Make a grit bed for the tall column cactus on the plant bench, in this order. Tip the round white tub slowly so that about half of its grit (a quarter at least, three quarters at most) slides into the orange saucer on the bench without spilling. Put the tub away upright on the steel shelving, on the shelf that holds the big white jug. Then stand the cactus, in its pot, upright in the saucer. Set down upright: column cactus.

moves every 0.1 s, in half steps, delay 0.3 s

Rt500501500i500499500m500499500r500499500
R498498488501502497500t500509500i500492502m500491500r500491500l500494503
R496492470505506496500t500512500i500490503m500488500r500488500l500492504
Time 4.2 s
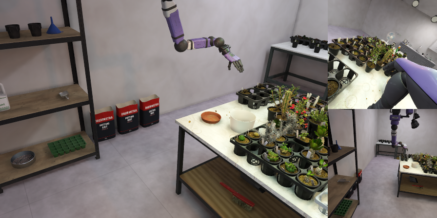C527 R640652710523597499563484424093t515490622i521603619m504605623r487605619l472601598e536613723

R491486444510512492500t500511500m500488500r500489500l500492504
R490478421516516486500t500511500i500492502m500488500r500490500l501494503
R482474398519522481500t500512500i500490501m500488500r500489500l501494503
R482470384521524480500t500510500i500489501m500488500r500489500l501491503
R481466377523526480500t500507500i500487500m500488500r500490500l500490503
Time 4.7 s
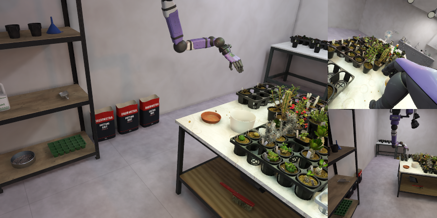C527 R640650702528596503558486420076t515502622i521594622m504593623r488593620l472594602e534614721

R482466373524526477500t500505500i500494500m500495500r500495500l500490503
R481468376524526477500t500505500i500495500m500495500r500495500l500496501
R481468376522526478500t500505500i500496500r500496500l500497501
R483466377522526478500t500500499m500497499l500497500
R481468377522526478500t501515496i499487498m500493498
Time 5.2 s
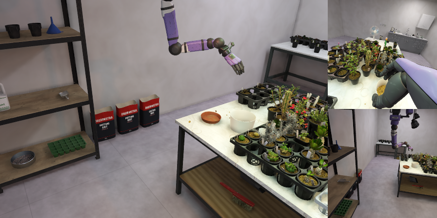C527 R635641670547587514536495407048t515515622i521579623m504577623r488580620l472581607e525616712

R481468377524528477500t500501500i500499500m500501500
R482468379524526477500m500502501
R484470385523524480500t499495502l501498501
R486474397519522483500
R490478421514518487500
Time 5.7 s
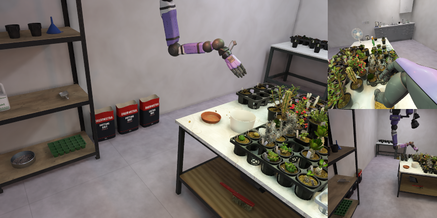C527 R631632637567573516513510401033t515523621i521571622m504573622r488576620l472577607e524616704

R491484444511512490500l500501500
R495492468506508494500l499502500
hold
hold
hold
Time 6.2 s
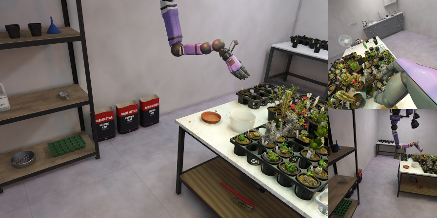C527 R628626615578561514499524403040t515520622i521575623m504575623r488576620l473576607e529613692

R500500500
R500502500
R500508500e499508498
R500518500e499518498
R500526500e499528498
R500532500e499534498
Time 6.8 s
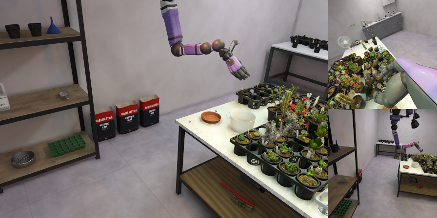C527 R628626614579560514499524403040t515520622i521575623m504575623r488576620l472577607e529612691

R500540500e500540500
R500548500e498542501
R501552502e499542503
R501546502e498542501
R500544500e498542501
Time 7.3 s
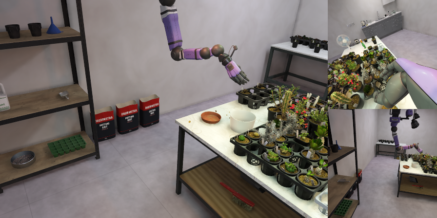C527 R628635614579560514499524403040t515520622i521575623m504575623r488576620l472577607e529620691

R499542498e499542498
R498544501e499542498
R500540500e499542498
R500540500e499542498
R500542500e499542498
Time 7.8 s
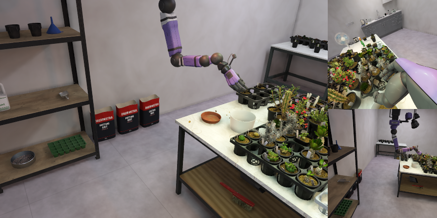C527 R628647614579560514499524403040t515520622i521575623m504575623r488576620l472577607e529631691

R500542500e500542500
R500540500e499542498
R500542500e499542498
R500542500e499542498
R500544500e500542500
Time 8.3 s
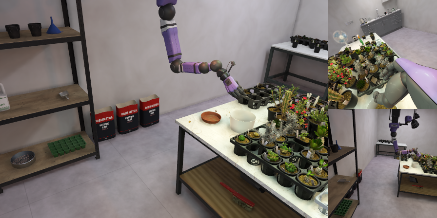C527 R628658614579560514499524403040t515520622i521575623m504575623r488576620l472577607e529643691

R500540500e499542498
R500542500e500542500
R500540500e499542498
R500542500e499542498
R500542500e500542500
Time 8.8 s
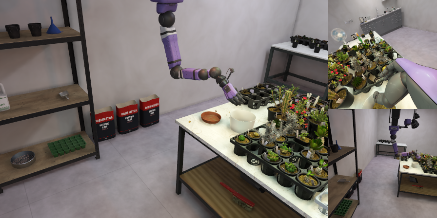C527 R628670615579560514499524403040t515520622i521575623m504575623r488576620l472577607e529654691

R500542500e500542500
R500540500e499542498
R500542500e499542498
R500542500e499542498
R500542500e500542500
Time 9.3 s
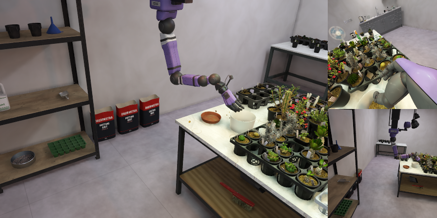C527 R628681615579560514499524403040t515520622i521575623m504575623r488576620l472577607e529665691

R500542500e500542500
R500542500e500542500
R500538500e499542498
R500530500e501542497
R500522500e501532497
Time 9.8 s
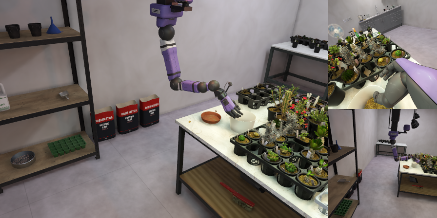C527 R628692614579560514499524403040t515520622i521575623m504575623r488576620l472577607e529677691

R500514500e499516498
hold
hold
hold
hold
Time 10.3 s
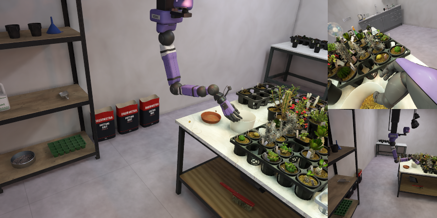C527 R628698615579560514499524403040t515520622i521575623m504575623r488576620l472577607e529685691

R509510497t500502500i500499500m500499500r500496500l500496500
R519520494t501509498i500496500m500497499
R531534492t500504500i500497500m500496500
R533546491502502499500t501509498i500496500m500497499
R527552493t501517495i500491499m500494499
R520550495t500498500i500499500m500499500
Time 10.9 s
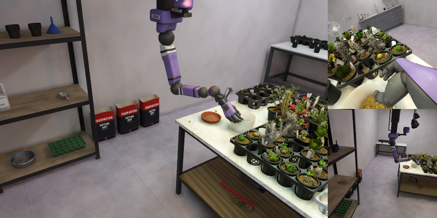C527 R631701614578560514499524403034t515524622i521573623m504574623r488573620l472573607e530685690

R511544496i500502500
R508534499t499489503
R504518501
hold
hold
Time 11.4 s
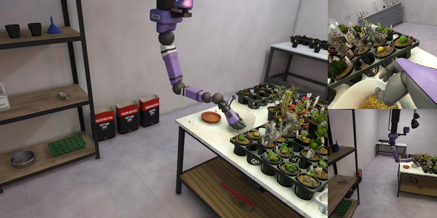C527 R637713612579560514498525403028t515527621i521570623m504570623r488572620l472573607e534684689

Rt500505500i500497500m500496500r500494500l500492500
R498502501t500506500m500495500l500491500
Ri500496500r500493500
Rt500505500i500496500m500495500r500493500l501495500
Rt500504500i500496500m500495500r500494500
Rt500504500i500496500m500495500r500493499l500497500
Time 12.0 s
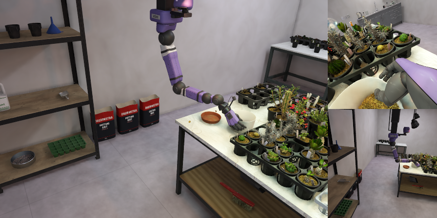C527 R637715612579560514498525403026t515527622i521569623m504568623r488568620l472567607e534684689

Rt500504500i500496500m500495500r500493499
Rt500504500i500496499m500495500r500494500l500498500
Rt500504500i500495499m500495500r500495500l500498500
Rt500504500m500495500r500496500l500498500
Rt500504500i500499500m500495500l500498500
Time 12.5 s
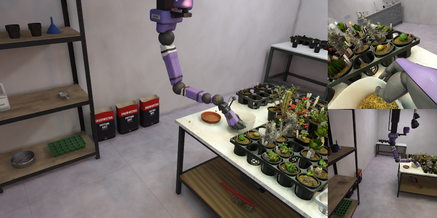C527 R637715612579560514498525403013t515534622i521563623m504561623r488558619l472562607e534684689

Rt500505500m500495500l500498500
Rt500500499m500499500l500498500
Rt500500499i500497499m500500499l500498500
Ri500496499l500497500
hold
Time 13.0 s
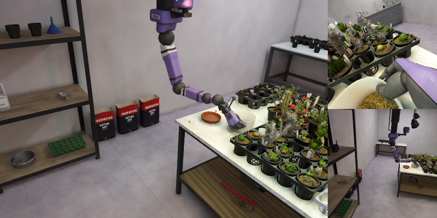C527 R637715612579560514498525403004t515538623i521559622m504554624r488553619l472558607e534684689

Ri500502501l500497499
hold
Ri500498499
Ri500496499l500501500
Ri500497499l500502501
Ri500504501
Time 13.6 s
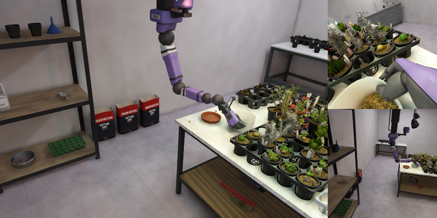C527 R637715612579560514498525403005t515537622i521558622m504555623r488552619l472554607e534684689

Ri500499500
Ri500504501l501498500
hold
Ri500496499
Ri500496499
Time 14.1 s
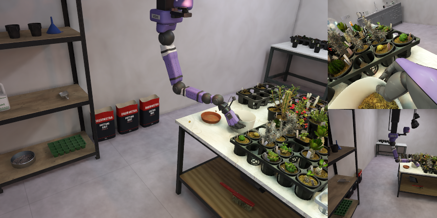C527 R637715612579560514498525403004t515537622i521557622m504555623r488552619l472556607e534684689

Ri500495499
Rt500506499m500499500r500497500l500498500
Rt502517493i499494498m500496498
Rt503526487i499488495m501493496r501497499
Rt504528485i499487495m501492496r501494498
R500498500i499487494m501491496l500499500
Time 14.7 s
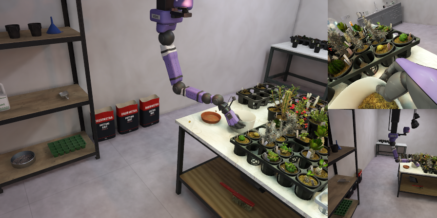C527 R637715612579560514498525403002t515537622i521553621m504555623r487552619l473553607e534684689

R502486499r501494497
R502472499t504527486r501493497
R501456497499500498500
R499448498
R499452498502500499500
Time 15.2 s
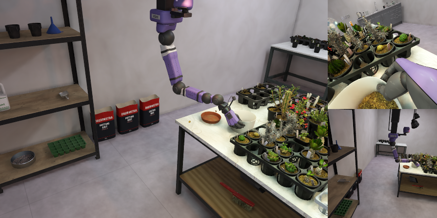C527 R637714612579560514498524403000t515540621i518552620m505554622r487551620l473551606e534684689

R502464499
R502480499
hold
R500498500
hold
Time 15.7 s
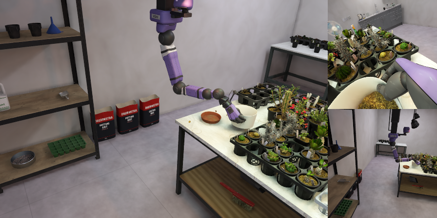C527 R637703612579560513498524403000t514540621i518552620m505553622r487551620l473551606e535683688

hold
hold
R484490501497496499500
R465480501491492499500
R438470504485486501500
R424460505481482500500
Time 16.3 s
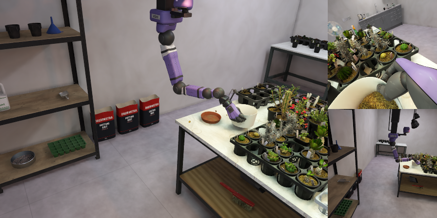C527 R637703612579560513498524403000t514540621i518552620m505553622r487551620l473551606e535683688

R411452505476480498500
R405450507474478498500
R409454512472478499500
R420456513470480498500
R438462517470486498500
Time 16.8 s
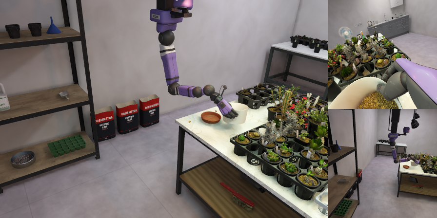C527 R620694613577562513511508401000t514540621i518552620m505553622r487551620l473551606e524687692

R455470517470490498500
R475478519471492495500t504527486i502486495
R483482518471496495500
R490484520471498495500
R497488522469500496500i498492497
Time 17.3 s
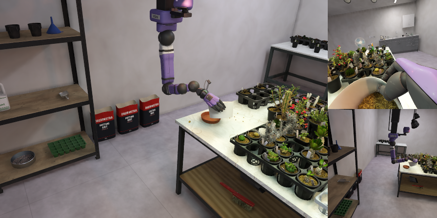C527 R601683617576565506525479405000t514540621i518552620m505553622r487551620l473551606e514689700

R499490522470500493500t503528485i498495498r502493497
R497492522470500493500
R494492521471502495500i499491496
R496494520473502496500
R497496522475500496500
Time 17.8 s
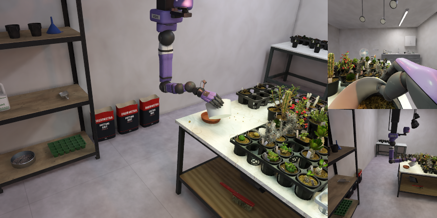C527 R599680622579561490526453416000t515539622i521551620m505553622r487550620l473551606e509690713

R497496522475500496500
R497496522475500496500i499488495
R497496522475500496500
R496496520475500494500
R496498520475500494500
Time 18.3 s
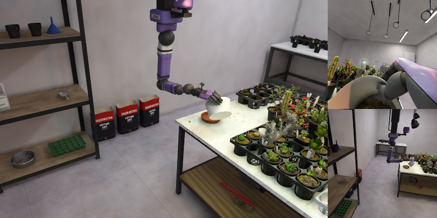C527 R597678627581554475523432430000t515540621i521552620m505553622r488549619l473551606e504690723

R497498522475498496500
R497500522475500496500
R496500520477500495500t504527486i500486495r500497498
R498502520478500497500
R498504520480500496500
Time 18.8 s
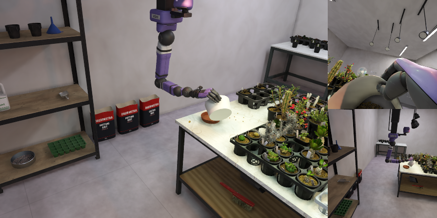C527 R597677632583543463520417448000t515540621i520553620m505552622r488548619l473551606e500688729

R498504520480500496500i501485494m500494497r500499499
R496504520480500496500
R498504520480500496500
R496506520480498496500i502484493r500501500
R498506520480498496500
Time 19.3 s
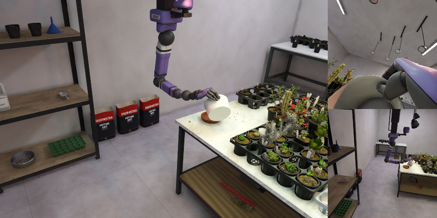C527 R596678638584532455517407466000t515540621i518552620m505552622r488547618l473551606e497688732

R497504516482500498500
R498502513485500499500t502526486i499487495
R498502507491500499500i498489495
R501500502
Ri499486494
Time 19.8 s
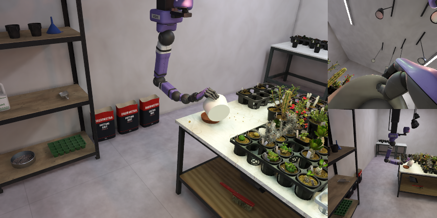C527 R595679643585521451515402484000t516540621i522553621m505552622r488548618l473551606e497687733

hold
R500498500498500501500i501483493
Ri502482492
hold
hold
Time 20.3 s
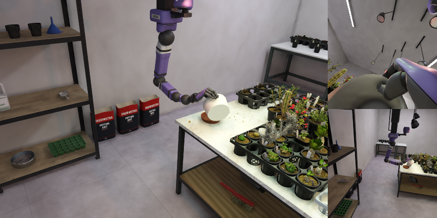C527 R595679643585519450514402487000t515541621i518554621m505552622r488548618l473551606e497687733

Ri500484494m500495498
Ri500486494
hold
Rt501525487i498487495
Ri495494498
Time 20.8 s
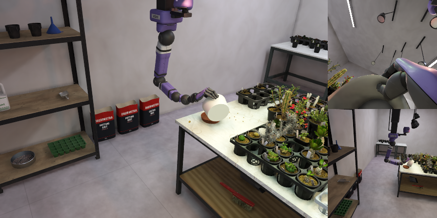C527 R595679643585518450514402488000t516541621i521553621m505552622r488548618l473551606e497687733

hold
Ri497489496
Ri498486494
Ri498484493m500495497
hold
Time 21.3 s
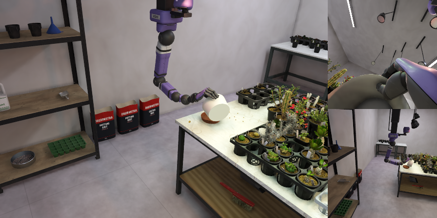C527 R595679643585518450514402488000t517541621i522554621m504552623r488548618l473551606e497687733

R500500500
R499504504496500499500
R499508509493500498500
R499510509490500497500t500524488i499483493
R497510510490500497500
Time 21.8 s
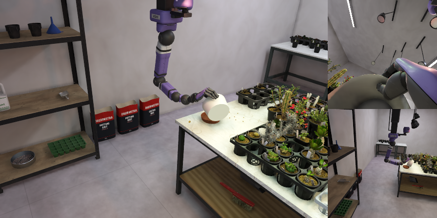C527 R595679644585518450514402488000t516541621i520554621m504552622r488548618l473551606e497687733

R497512510489500499500i498485494
R498512511491500499500t498525487i495492497
R500506506494500500500
Rt500525487i498486494
hold
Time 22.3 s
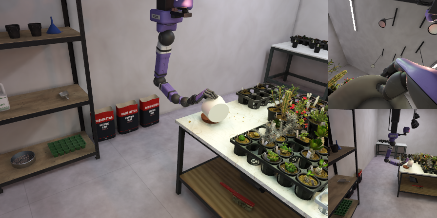C527 R594682646585513448513401496000t517540622i525552620m504553622r488549618l473551606e497687733

Rt500523488i499481492m500496498
Ri502479491
hold
Ri500482493
Ri499484493
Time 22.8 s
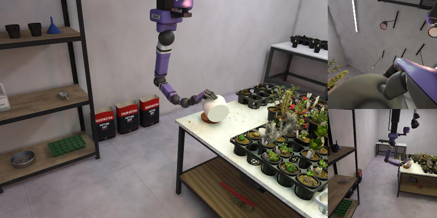C527 R594682647585512448513401499000t515542621i517555621m504552622r488548618l473551606e498688733

hold
hold
R498502507495500498500
R498504513490500497500
R499504509
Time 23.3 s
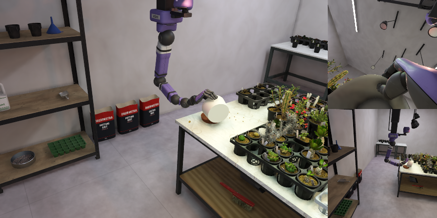C527 R594682647585512448513401499000t515541621i521554621m503553622r488548618l473551606e498688733

hold
hold
hold
hold
R500498506494500500500
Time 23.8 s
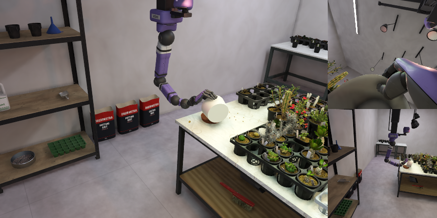C527 R594683648585509448512401502000t515541621i521554621m503553622r488548618l473551606e498688733

R498500513489500499500
hold
hold
hold
R500498500
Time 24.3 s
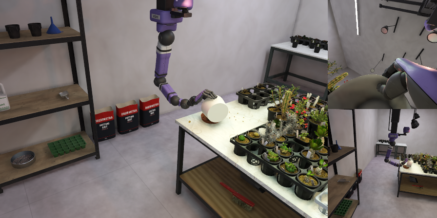C527 R594683650585507447512401506000t515541621i521554621m503553622r488548618l473551606e498688733

hold
hold
hold
R501498504496500499500
R500498506
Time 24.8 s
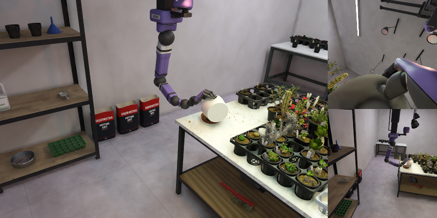C527 R594683650585506447511401507000t515541621i521554621m503553622r488548618l473551606e498688733

R499498504497500499500
hold
hold
hold
hold
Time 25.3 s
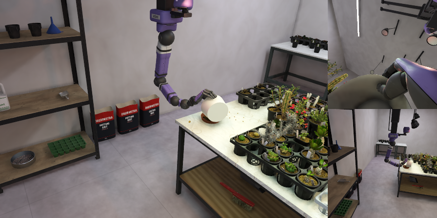C527 R594683651585505447511401509000t515541621i521554621m503553622r488548618l473551606e498688733

R501500502496500499500
R500498506
R499498504496500499500
hold
Rt500523488
